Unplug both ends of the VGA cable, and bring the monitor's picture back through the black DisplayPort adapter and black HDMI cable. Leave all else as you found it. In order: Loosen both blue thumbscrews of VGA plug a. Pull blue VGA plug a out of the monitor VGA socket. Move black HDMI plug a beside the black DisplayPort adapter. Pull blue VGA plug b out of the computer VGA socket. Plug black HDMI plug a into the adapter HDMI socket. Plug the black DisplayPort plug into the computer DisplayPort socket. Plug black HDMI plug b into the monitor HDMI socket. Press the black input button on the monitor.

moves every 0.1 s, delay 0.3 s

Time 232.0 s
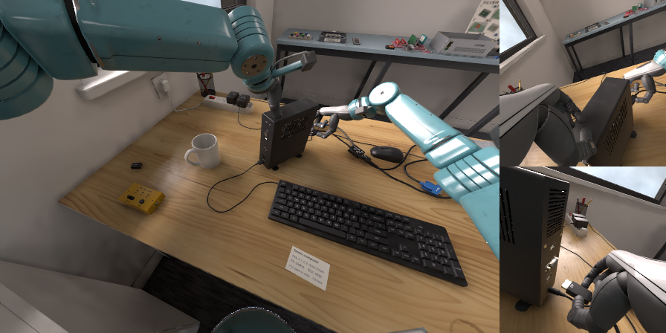C549 R558599378461590481448496585008t518531607i518561609m506545562e598559297 L518563354534594500500500400003t518466606i518440608m506456574e439510291

hold
Rt500512493i500487492
R500500500t500514492i500484490
Ri500485491
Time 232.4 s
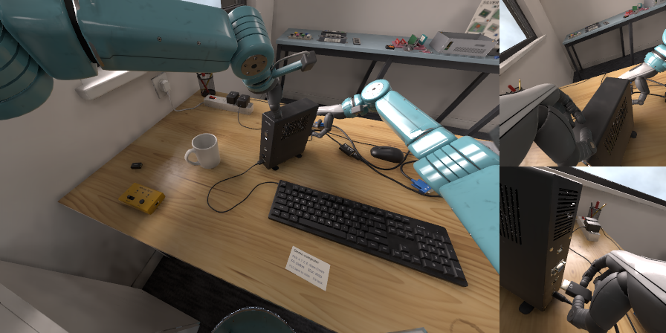C549 R555599378462590477441495581007t518531607i521561609m506545562e592558300 L518563354534594500500500400003t518466606i518440608m506456574e439510291

R500500500500499500500t500511494i500488493
Rt501513493i496486491
Ri494487492
R500500500t503510495i500487493
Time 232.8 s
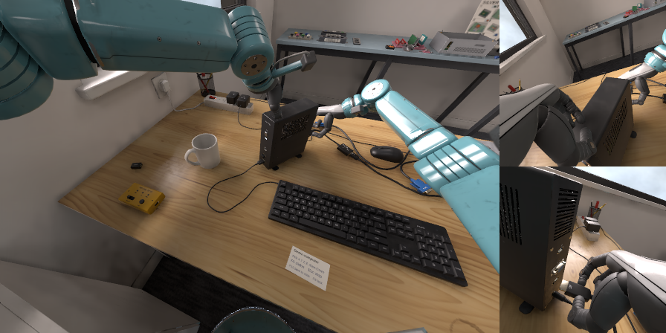C549 R555599378462590477441495580007t516531607i526560609m506545562e592558300 L518563354534594500500500400003t518466606i518440608m506456574e439510291

hold
Rt501511494
hold
hold
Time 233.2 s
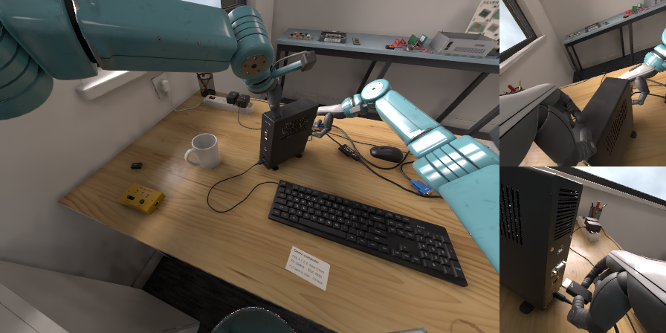C549 R554599378462590477440495580008t519531607i518561609m506545562e592558301 L518563354534594500500500400003t518466606i518440608m506456574e439510291

hold
hold
L500503500
L500506500
L500507500
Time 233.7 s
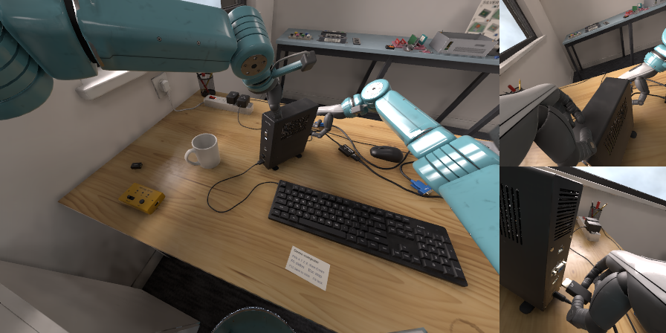C549 R554599378462590477440495580008t519531607i518561609m506545562e592558300 L518563354534594500500500400003t518466606i518440608m506456574e439510291

L500509500
L500512500
L500514500
L500516500
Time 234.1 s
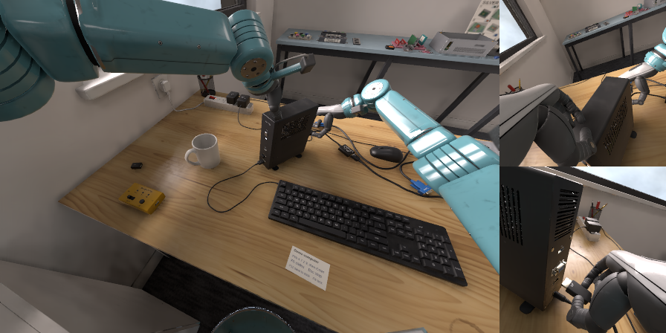C549 R555599378462590477440495580008t519531607i518561609m506545562e592558301 L518564354534594500500501400002t518466606i518440608m506456574e439510291

L500517500t499500502i499499501
L500518499t498501503i499499502
L500519499t498501503i499498502
Lt499499501i500501501m500500499
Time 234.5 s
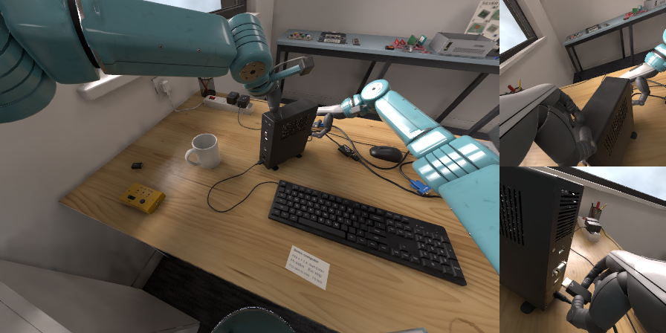C549 R554599378462590477440495580008t519531607i518561609m506545562e592558301 L518565355535594501500501400001t519465605i519441606m506456574e439511292

Rt499511494 Lt499497500i500504500m500500497
Lt500494499i501506499
L500518500i501505499m500500497
Lm500500497
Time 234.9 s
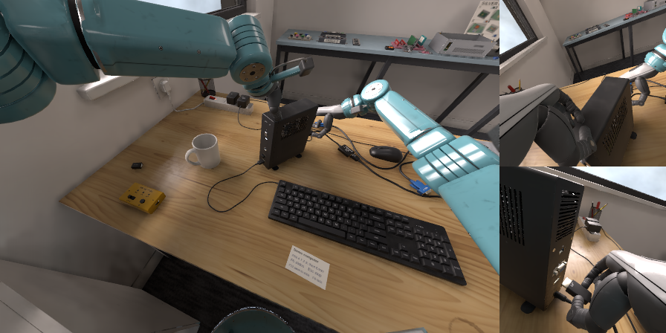C549 R554599378462590477440495580008t519531607i518561609m506545562e592558301 L518565354535594501499502400000t519464604i519441605m506456573e439511292

L500518499t498501502i499500502m500500497
Lt498502503i499499503m500500497
R499501501501500498500 L500519499t498504504i499498504m500500497
R498501500503499495500 Li499497504m500500497
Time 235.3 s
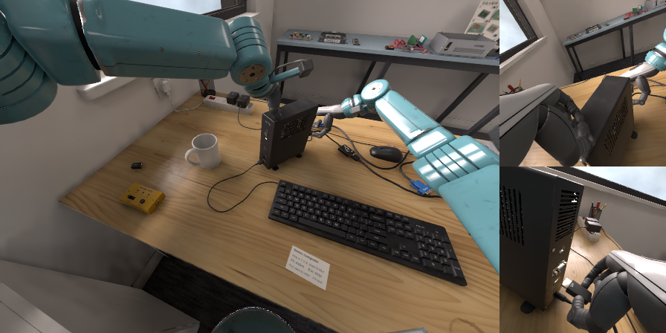C549 R555599378462590477440495580008t519531607i518561609m506545562e592558301 L518565355535594502500502400000t520459601i520445603m506456569e439511292

R496501499504499494500 Lt499505504m500500499
R496501499504499494500 Li499496504m500500501
R497501499503499496500 L500520499t498506505m500500503
Lm500500503
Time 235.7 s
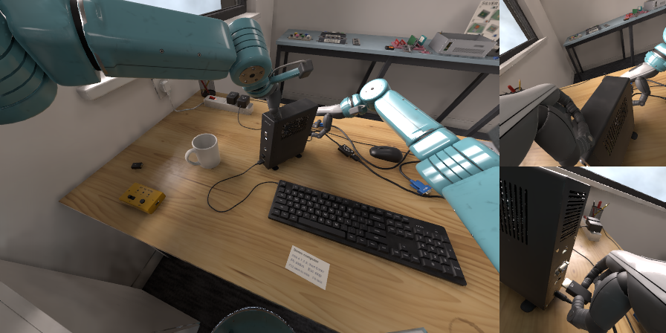C549 R554599378468593480440496580008t519531607i518561609m506545562e594558300 L518565355535594502500502400000t519459601i520446603m506456566e439511292

Lm500500503
R500501502500500500500 Lm500500503
hold
Li498495505m500500502
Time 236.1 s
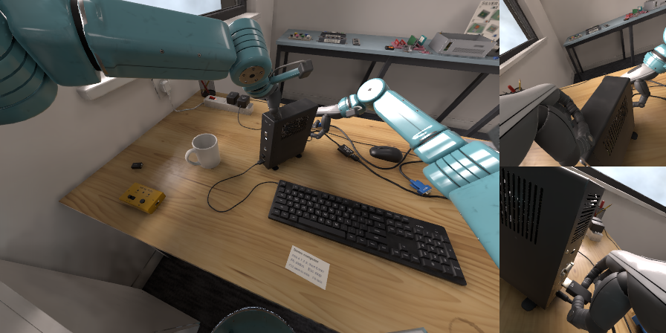C549 R553599378471594483439496579008t519531607i518561609m506545562e596559299 L518565355535594502500502400000t520459601i520446603m506456570e439511292

hold
R500502502
R500503503 Lm500500501
hold
hold
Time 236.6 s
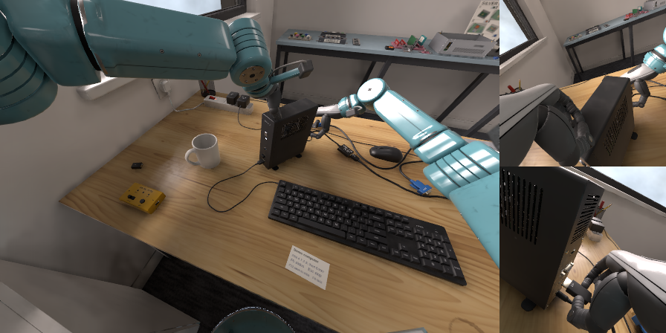C549 R553599378471594483439495579008t519531607i518561609m506545562e596559299 L518565355535594502499502400000t519459601i519445603m506457572e439511292

hold
hold
hold
hold
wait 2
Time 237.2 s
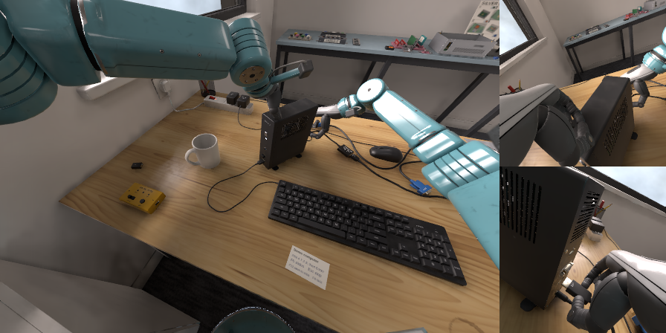C549 R553600378471594483439495579008t519531607i518561609m506545562e596559299 L518565355535594502499502400000t519459601i519445603m507457572e439511292

hold
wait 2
R499502501501500498500
R498502500502500497500
hold
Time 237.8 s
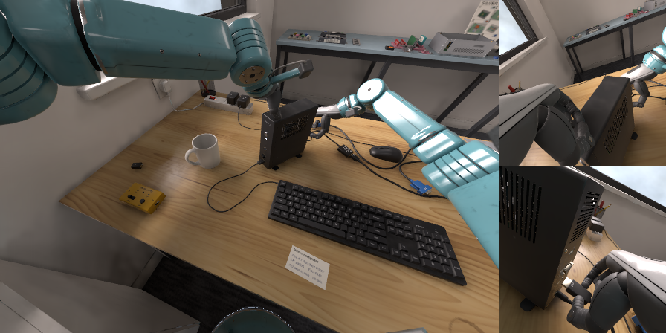C549 R553600378471594483439495579008t519531607i518561609m506545562e596559299 L518565355535594502499502400000t519459601i519445603m507457572e439511292

hold
hold
hold
hold
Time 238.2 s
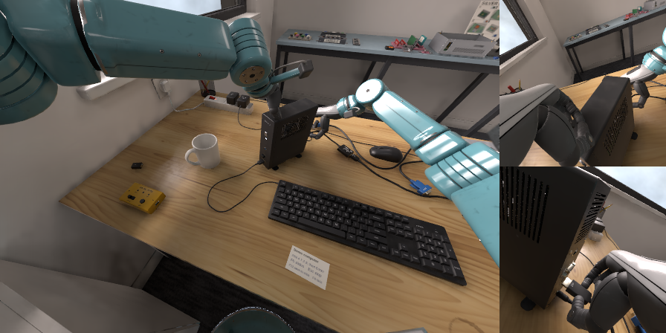C549 R553600377474595485439495579008t519531607i518561609m506545562e597559298 L518565355535594502499502400000t519459601i519445603m507457572e439511292

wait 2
R500502501
R500503501500500499500
hold
R499503501
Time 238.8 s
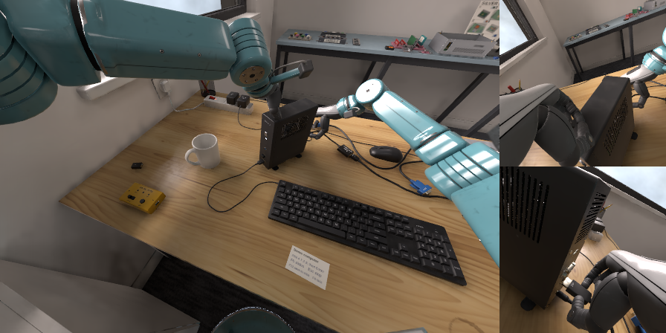C549 R553600377474595485439495579008t519531607i518561609m506545562e597559298 L518565355535594502499502400000t519459601i519445603m507457572e439511292

hold
hold
hold
Rt499511494i503487492
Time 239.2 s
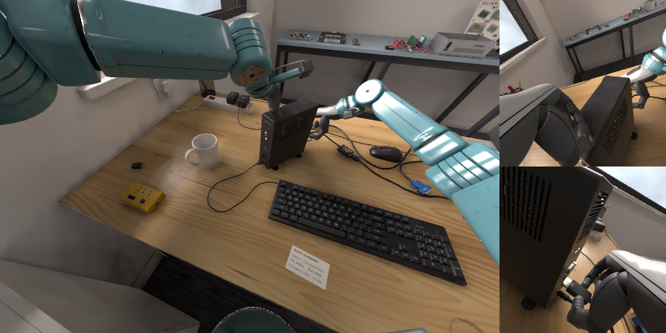C549 R552600377474596485439496579008t519531607i518561609m506545562e597559298 L518565355535594502499502400000t519459601i519445603m507457572e439511292

hold
hold
hold
hold
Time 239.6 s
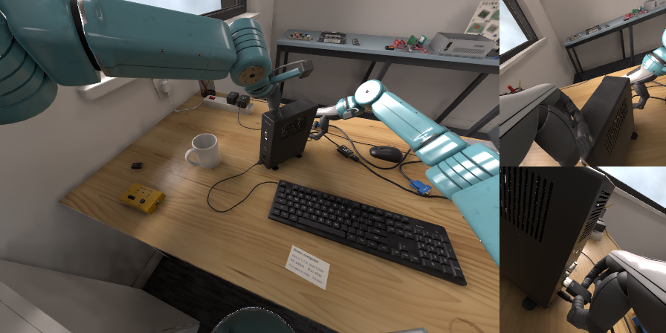C549 R552600377474596485439496579008t518531607i519561609m506545562e597559298 L518565355535594502499502400000t519459601i519445603m507457572e439511292

hold
hold
R501500502500502500500
R501499502500504500500
R501499501499505500500t499512494i501486492
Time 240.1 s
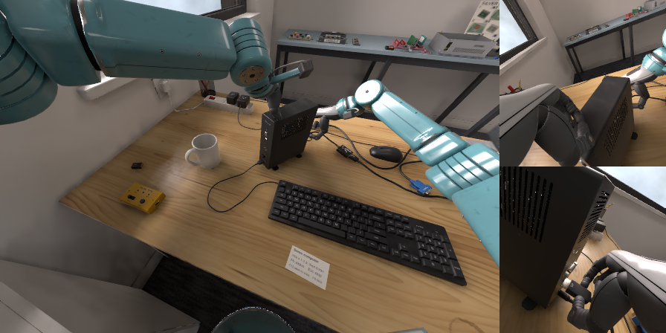C549 R552600377474596485439496579008t518531607i520561608m506545562e597559298 L518565355535594502499502400000t519459601i519445603m507457572e439511292

R500500501499504500500t500514492i502484490
Rt501517490i503482488
R500501502500501500500t500513493i503485491
Rt500511494i503487493
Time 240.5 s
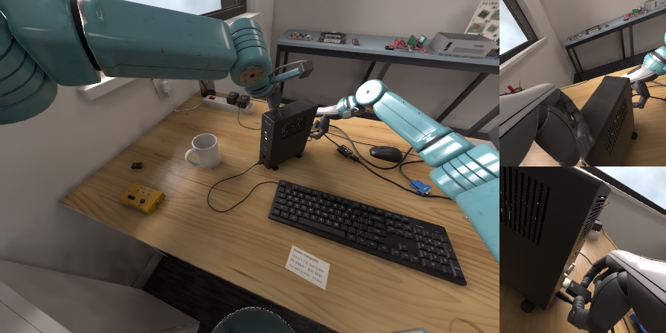C549 R553599377474595486443496582008t517531607i518561608m506545562e599559297 L518565355535594502499502400000t519459601i519445603m507457572e439511292

hold
hold
hold
hold
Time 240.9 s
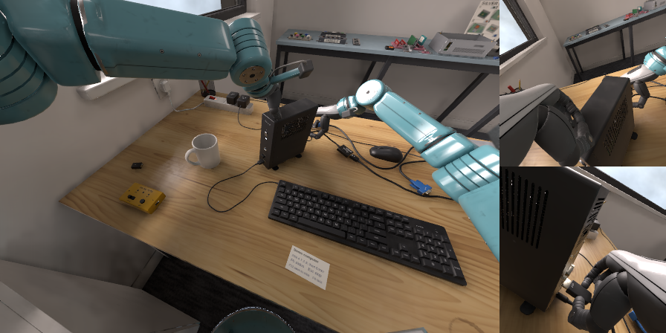C549 R553599377473595487445496583008t517531607i519561609m506545562e600559296 L518565355535594502499502400000t519459601i519445603m507457572e439511292

hold
R499505502501501499500e503498499
R498507503501502498500
R499505503501502498500t501512494i500487492
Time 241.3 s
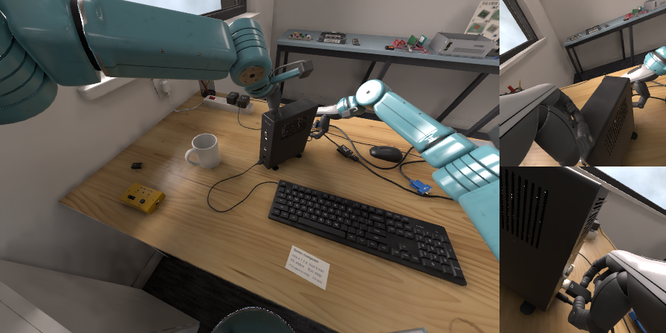C549 R553599377473595487445496583007t517531607i520561609m506545562e600559296 L518565355535594502499502400000t519459601i519445603m507457572e439511292

hold
R500502501500500500500t502511494
Rt501511494i503487493
hold
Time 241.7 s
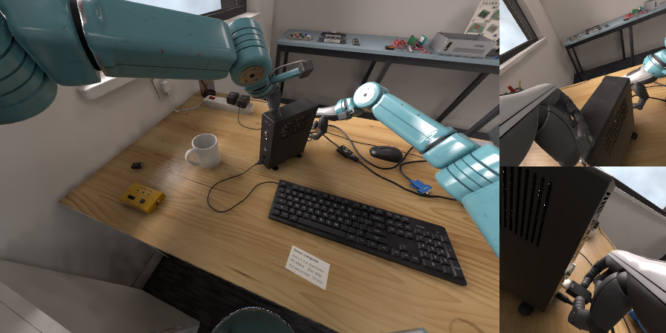C549 R552600378475596489447496585008t517531607i518561608m506545562e601558296 L518565355535594502499502400000t519459601i519445603m507457572e439511292

hold
hold
hold
hold
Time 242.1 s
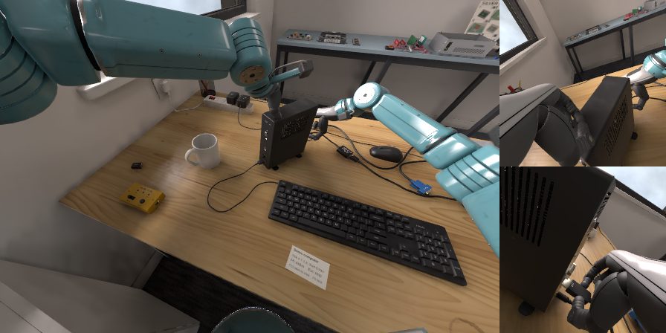C549 R552600378475596489447495584008t518531607i520561609m506545562e601559296 L518565355535594502499502400000t519459601i519445603m507457572e439511292

R500502502
hold
R501503501
R500503501
hold
R498502501
R498501500
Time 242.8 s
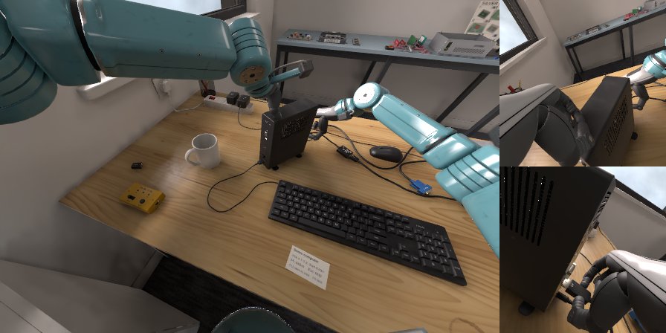C549 R552601377475596489447496584008t518531607i520561609m506545562e601559296 L518565355535594502499502400000t519459601i519445603m507457572e439511292

Rt501512493i501487492
Rt502515492i502484490
Rt502517490i502482488
Rt503520489i505480487
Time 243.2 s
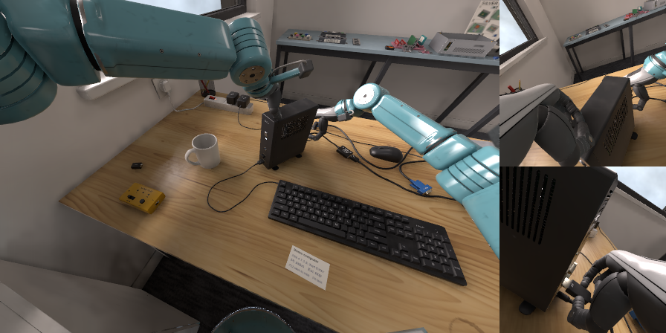C549 R552601377475596489447495585008t517531607i520561609m506545562e601559296 L518565355535594502499502400000t519459601i519445603m507457572e439511292

Rt503522487i505478485
Rt503524485i505477483
hold
hold
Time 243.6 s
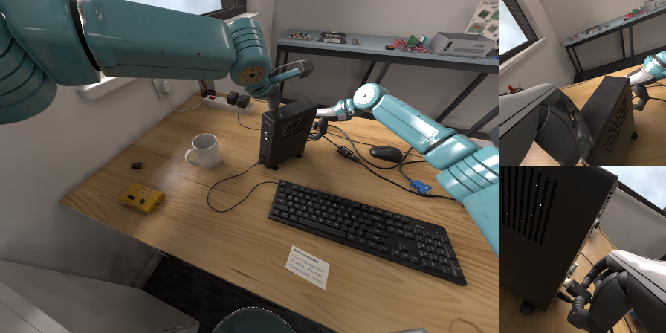C549 R552601377475596489447495584008t518531607i518561608m506545562e601559296 L518565355535594502499502400000t519459601i519445603m507457572e439511292

hold
R499502501499498500500
R499502501500496500500
R499502501500495500500
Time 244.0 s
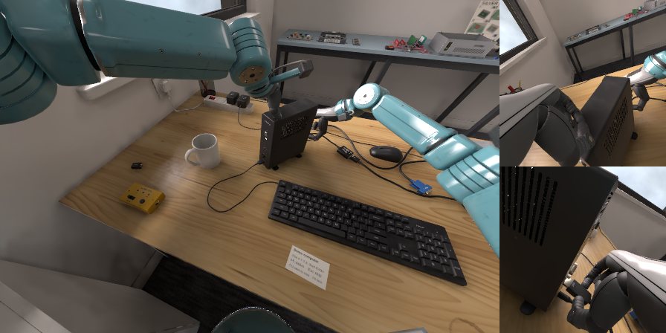C549 R552601377475596489447495584008t518531607i518561608m506545562e601559296 L518565355535594502499502400000t519459601i519445603m507457572e439511292

R499502501499495500500
R499502501499496500500
hold
R499502501500499500500
